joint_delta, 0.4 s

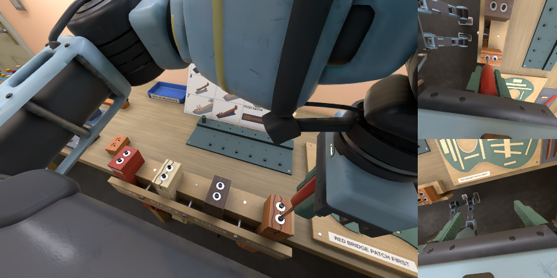R joints 40 115 23 126 132 -102 43, 291 -365 303, 0 0 -100, 0 -100 0, 110. L joints 135 -1 -78 103 110 -97 10, 317 -80 220, 1 1 -100, 99 -12 0, 26. Torso joints 404. Base. Head 20 48. Camera 189 27 447, 63 23 -74, 34 -94 0

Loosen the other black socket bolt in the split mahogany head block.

R500499499501499500500500 L451490542501464452018474 B500500500 E500500
